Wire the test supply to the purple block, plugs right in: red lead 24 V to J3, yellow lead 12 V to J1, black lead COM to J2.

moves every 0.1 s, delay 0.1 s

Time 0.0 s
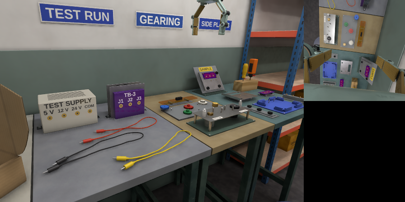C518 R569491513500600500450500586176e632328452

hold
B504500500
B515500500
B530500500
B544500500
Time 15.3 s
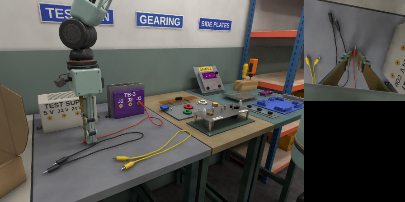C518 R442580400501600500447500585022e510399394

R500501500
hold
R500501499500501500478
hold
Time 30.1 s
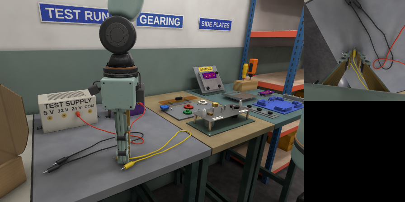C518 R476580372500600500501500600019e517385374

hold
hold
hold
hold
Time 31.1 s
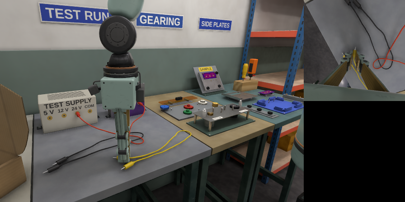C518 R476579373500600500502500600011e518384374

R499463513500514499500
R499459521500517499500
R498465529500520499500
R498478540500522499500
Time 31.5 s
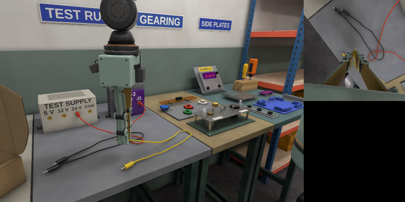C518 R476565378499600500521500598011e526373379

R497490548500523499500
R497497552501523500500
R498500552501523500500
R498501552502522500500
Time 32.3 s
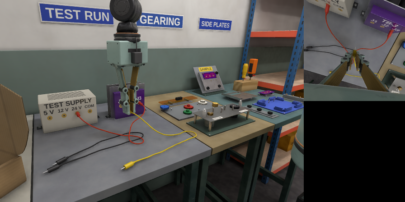C518 R475559416500600499574501567011e530371408

R496513524502509500500
R497510516502506501500
R497508510501503501500
R499504505501502501500
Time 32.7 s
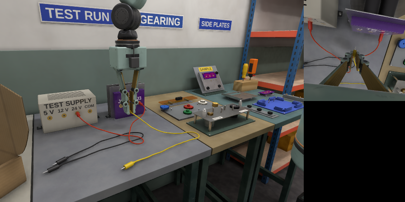C518 R474564430501600499585500552011e528376416

R499503503501501500500
hold
R499500501
hold
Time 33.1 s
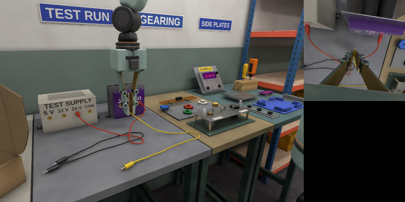C518 R474566432500600500586500550011e527378417

hold
R498500504
R494500509
R490500516
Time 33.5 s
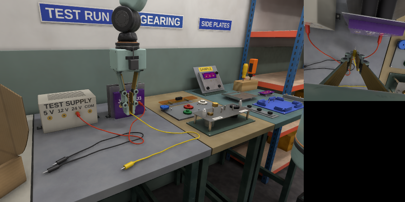C518 R473566432500600500586500550011e527378417

R488500519
R487500520
R489501517
R492501513
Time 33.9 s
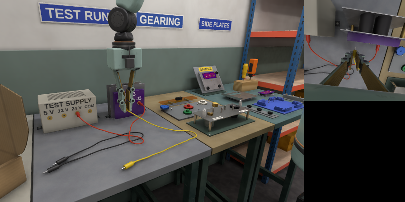C518 R469566440501600499586500550011e527380422

R493500510
R494499509
R495500508
R494500510
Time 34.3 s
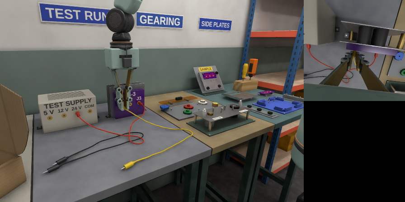C518 R466566445500600500586500550011e526382424

R493500511
R493500510
R495500508
R497500504
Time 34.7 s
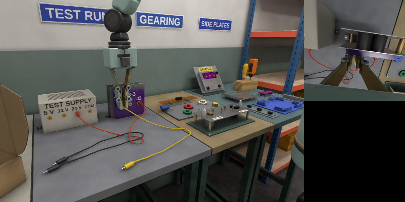C518 R464566447502600498586499550011e526384427

R499500500
R500500499
R501500499
hold
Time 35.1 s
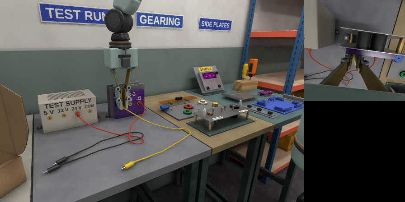C518 R464566447500600500586500550011e526383426

hold
R497499506
R495499510
R497500506
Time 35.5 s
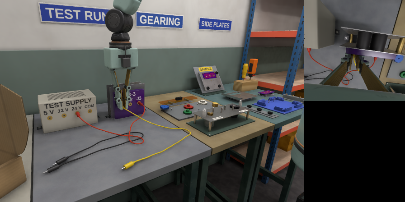C518 R464566447501600499586500551011e526384426

R499500501502500502512
R500500499
hold
hold
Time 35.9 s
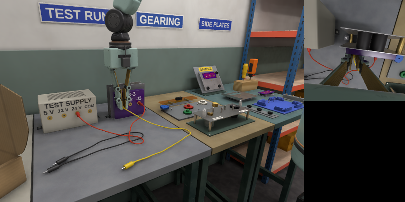C518 R464566447500600499586500550012e526383426

hold
hold
R500499500
R501493499
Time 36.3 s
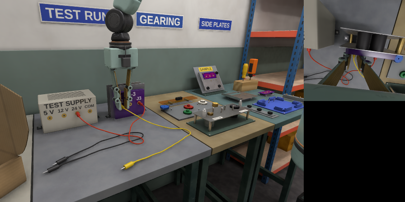C518 R464566447500600500586500550023e526383426

R502486497500498500525
R503481491500493500500
R504481483500488500500
R507489470500481500500
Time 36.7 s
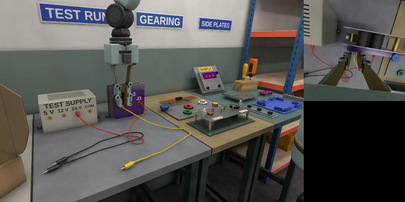C518 R465561446500600500584500554026e528379424

R510496458500475500500
R512501452500471499500
R513500449500469499500
R513499448500468499500
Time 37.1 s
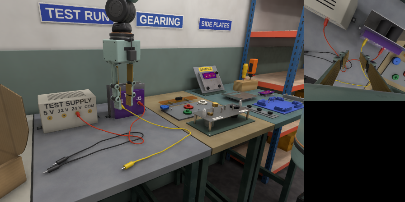C518 R468558432499600500565500576048e529373413

R513499448499468499500
R513500448499468499500
R513501449499469499500
R513500449499469499500
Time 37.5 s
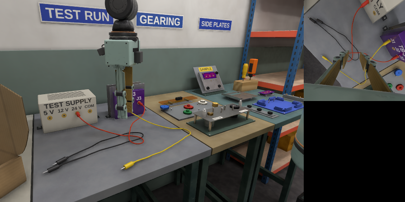C518 R473558407500600501516499599048e529370398

R513500449498469499500
R514501449498468499500
R512504450499469499500
R511513456499472499500
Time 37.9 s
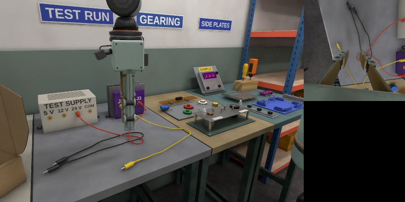C518 R478558385499600501469499595048e530367383

R510521463498475499500
R506522475498481499500
R503518484498488500500
R502512492499494500500
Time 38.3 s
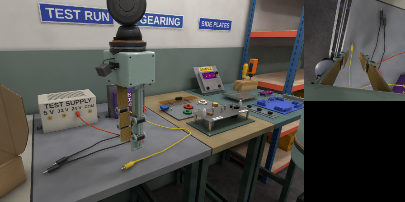C518 R482565369500600501437499577048e527372371

R501507497499497500500
hold
R500500500
hold
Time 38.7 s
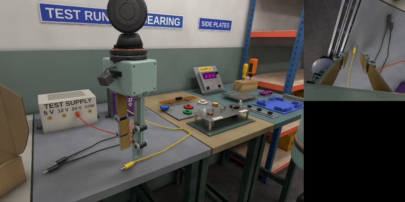C518 R482569366500600501432500573048e525374369

hold
R500508500500499500474
R500516499
R499524499
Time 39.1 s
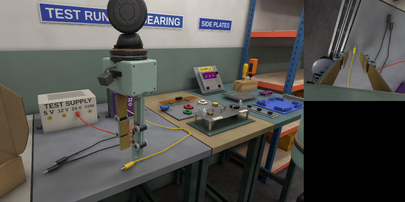C518 R482570366500600500431500573048e524375370

R500524500
R500518500
R500510500
hold
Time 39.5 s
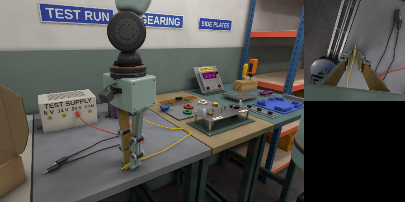C518 R482578366501600500431500572022e519383369

R500501500
hold
R500500500500499500478
hold
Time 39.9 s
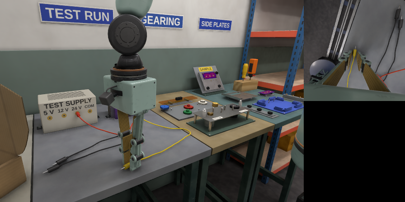C518 R482580366500600500431500572022e519383369

hold
hold
hold
hold
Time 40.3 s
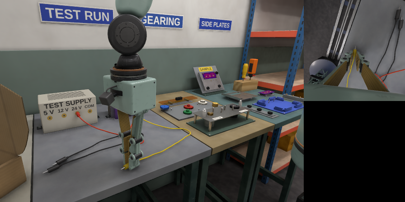C518 R482580366500600500430500572011e519383369

hold
hold
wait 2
R498493501500504500500
R496483502500509500500
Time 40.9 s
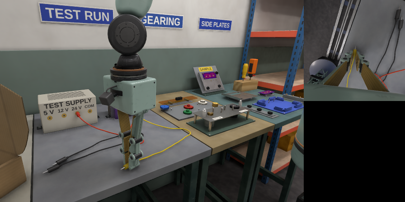C518 R482580366500600500431500572011e519383369

R493469504500516500500
R489460506500522500500
R482459509500527500500
R475467513500530499500
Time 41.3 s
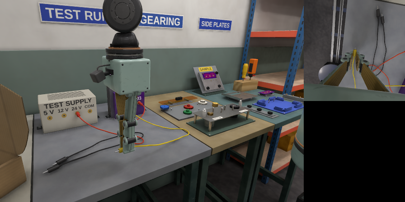C518 R479568368499600500448499586011e525375371

R466481518500531499500
R460493521500532500500
R457500522500532500500
R456501523500532501500
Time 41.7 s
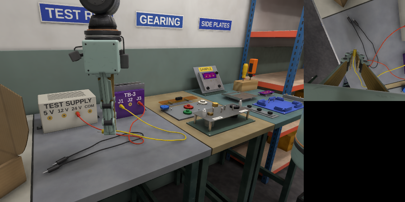C518 R464558376501600500498500600011e526373377

R456501523501532502500
R456501522501532502500
R456501522501532502500
R457502523501531502500
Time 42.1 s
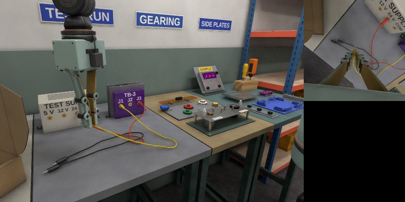C518 R445558386502600499544500590011e519381384

R458505523501530502500
R461510522501528502500
R469514519501522502500
R477515515501515503500
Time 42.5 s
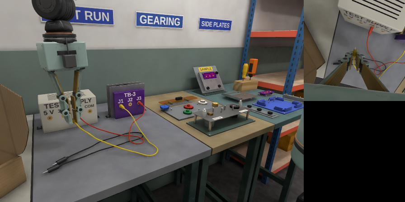C518 R430560395503600500575498566011e513393390

R485512510501509503500
R491510507501506502500
R495506504500504501500
R497503502500502501500
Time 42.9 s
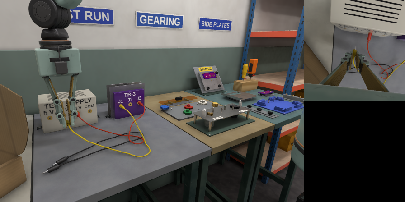C518 R423565401501600500586499551011e509401393

hold
hold
R497501505
R494501510
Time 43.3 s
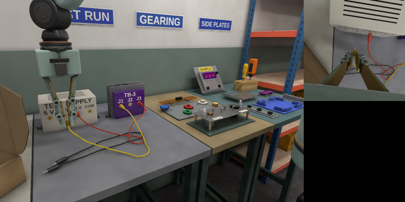C518 R422566402500600500586500550011e509401394

R490501516
R488500519
R487500519
R489500517
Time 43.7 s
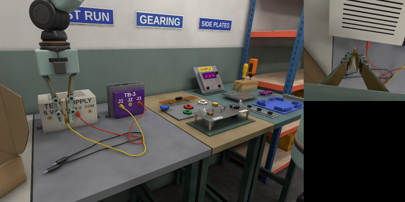C518 R418566409501600500586499551011e507405397

R492500513
R494500510
R494500508
R494500508
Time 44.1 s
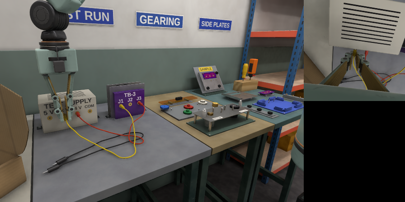C518 R415566414500600500586500551011e506408401

R494500510
R493500511
R493500511
R495500508
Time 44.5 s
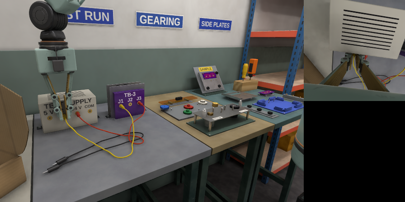C518 R413566417501600499586499551011e505411403

R497500504
R500500500
R501500499
R501500499
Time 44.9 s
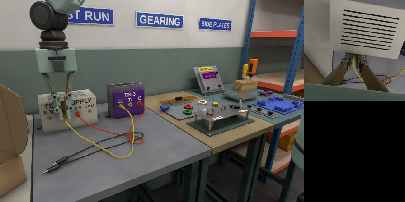C518 R413566417500600499586500551011e506410403

R501500500501501500500
hold
hold
hold
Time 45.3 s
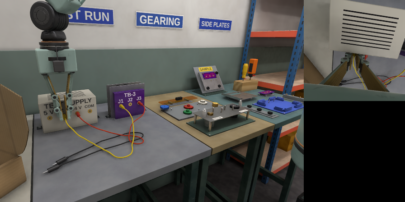C518 R413566417500600500586500550011e506409403

R502500499
hold
hold
R498499505
R495499510
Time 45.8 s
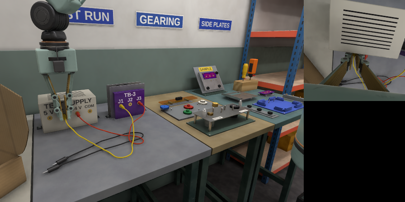C518 R413566417499600500586500550011e506409403

R497500506
R500500500502500502512
R500500499
hold
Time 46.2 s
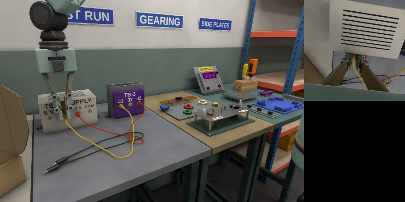C518 R413566417500600499586500550011e506410403

hold
hold
hold
R500499499
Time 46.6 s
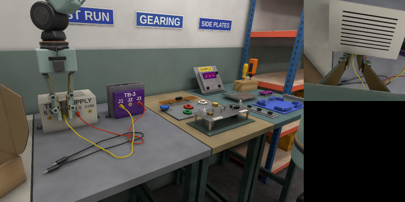C518 R413566417500600500587500550023e506410403

R501492499500498500500
R502485497500495500525
R503480493500490500500
R505483487500484500500
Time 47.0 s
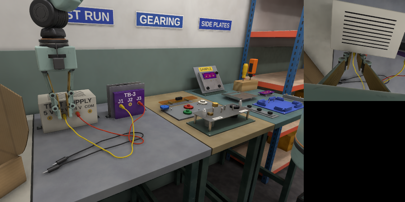C518 R413563416500600500585500553023e507407402

R509490480500476499500
R510496475500471499500
R511500473500468499500
R511501473500467500500
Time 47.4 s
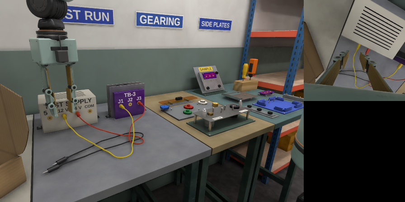C518 R416558408500600500563500578048e509401398

R512500472500467500500
R512499472500467499500
R511500473500467499500
R511500473499467499500
